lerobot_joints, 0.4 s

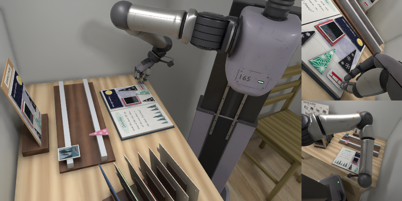R joints 101 88 -65 117 -62 94 14, -94 -406 34, 0 0 -100, 68 -73 0, 0, tips 13 32 104, 14 46 105, 5 36 62, -8 34 55. Torso joints 836. Base. Camera 764 -127 623, -77 -20 -61, -33 94 11
{"j1.pos": 101.0, "j2.pos": 88.1, "j3.pos": -64.8, "j4.pos": 116.9, "j5.pos": -61.7, "j6.pos": 93.8, "j7.pos": 14.5, "grip.pos": 0, "thumb_x.pos": 12.6, "thumb_y.pos": 32.1, "thumb_z.pos": 104.5, "index_x.pos": 13.8, "index_y.pos": 46.3, "index_z.pos": 105.2, "middle_x.pos": 5.4, "middle_y.pos": 36.3, "middle_z.pos": 62.3, "ring_x.pos": -8.4, "ring_y.pos": 33.8, "ring_z.pos": 55.4, "t1.pos": 835.7, "forward.pos": 0.0, "left.pos": 0.0, "turn_left.pos": 0.0}

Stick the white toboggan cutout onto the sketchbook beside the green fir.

{"j1.pos": 97.8, "j2.pos": 83.6, "j3.pos": -68.4, "j4.pos": 121.0, "j5.pos": -62.9, "j6.pos": 100.0, "j7.pos": 17.5, "grip.pos": 43, "thumb_x.pos": 12.6, "thumb_y.pos": 4.8, "thumb_z.pos": 104.6, "index_x.pos": 12.4, "index_y.pos": 73.8, "index_z.pos": 105.2, "middle_x.pos": 5.4, "middle_y.pos": 36.5, "middle_z.pos": 61.7, "ring_x.pos": -8.4, "ring_y.pos": 33.8, "ring_z.pos": 55.5, "t1.pos": 835.7, "forward.pos": 0.0, "left.pos": 0.0, "turn_left.pos": 0.0}
